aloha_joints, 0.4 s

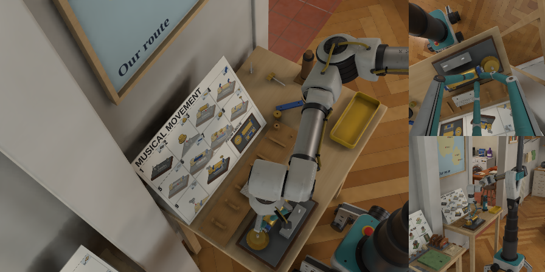R joints 71 -9 -95 102 71 -93 72, 334 258 906, 0 0 -100, 76 65 -1, 16, tips 0 -14 199, 12 8 200, -13 7 200. Torso joints 428. Base. Camera 123 563 2134, 37 -29 -88, -77 -63 -12
[1.242, -0.166, -1.649, 1.783, 1.244, -1.623, 1.248, 0.09, 0.000, -0.014, 0.199, 0.012, 0.008, 0.200, -0.013, 0.007, 0.200, 0.428, 0.000, 0.000, 0.000]

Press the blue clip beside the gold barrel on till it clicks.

[1.205, -0.198, -1.671, 1.727, 1.199, -1.605, 1.352, 0.09, 0.000, -0.014, 0.199, 0.012, 0.007, 0.199, -0.013, 0.007, 0.199, 0.428, 0.000, 0.000, 0.000]
